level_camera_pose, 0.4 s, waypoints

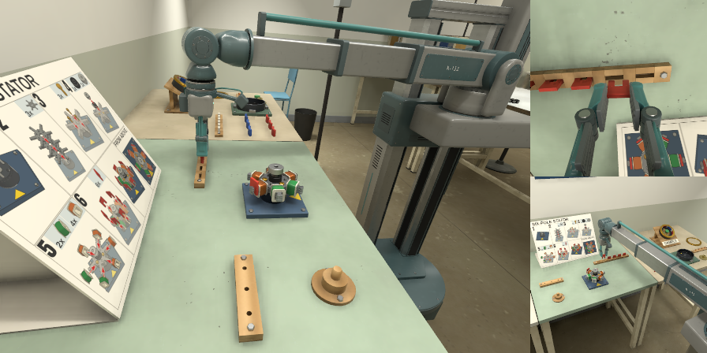R -133 280 659, 0 100 0, 10 0 -99, 23. Camera 1204, 3 47 88, 100 -7 0
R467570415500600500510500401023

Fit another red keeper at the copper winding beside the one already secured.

R487561401500600500481500402000
